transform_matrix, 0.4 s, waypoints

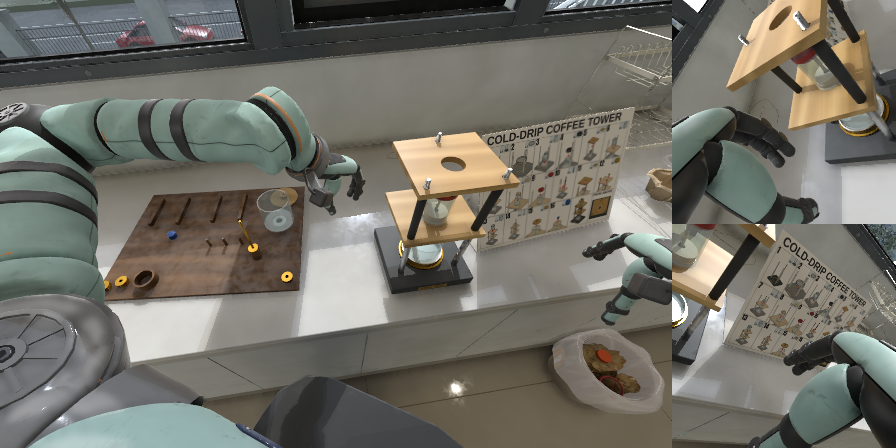R 398 -226 1054, 0 0 -100, 100 0 0, 81, tips 13 -10 103, 18 89 104, 3 90 105. L 421 152 1055, 1 -1 -100, -93 38 -1, 40, tips 12 -14 104, 20 -66 105, 5 -66 105. Base. Head 22 45. Camera 123 31 1383, 58 27 -77, 37 -93 -4
right matrix: 0.001 1.000 -0.001 0.398 1.000 -0.001 0.005 -0.226 0.005 -0.001 -1.000 1.054; gripper: 0.081; thumb: 0.013 -0.010 0.103; index: 0.018 0.089 0.104; middle: 0.003 0.090 0.105
left matrix: -0.377 -0.926 0.009 0.421 -0.926 0.377 -0.011 0.152 0.007 -0.013 -1.000 1.055; gripper: 0.040; thumb: 0.012 -0.014 0.104; index: 0.020 -0.066 0.105; middle: 0.005 -0.066 0.105
base: 0.000 0.000 0.000
head: 0.386 0.781

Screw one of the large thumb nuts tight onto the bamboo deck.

right matrix: 0.001 1.000 -0.001 0.398 1.000 -0.001 0.003 -0.226 0.003 -0.001 -1.000 1.054
left matrix: -0.698 -0.716 0.002 0.384 -0.716 0.698 -0.007 0.228 0.004 -0.006 -1.000 0.936; thumb: 0.012 -0.013 0.104
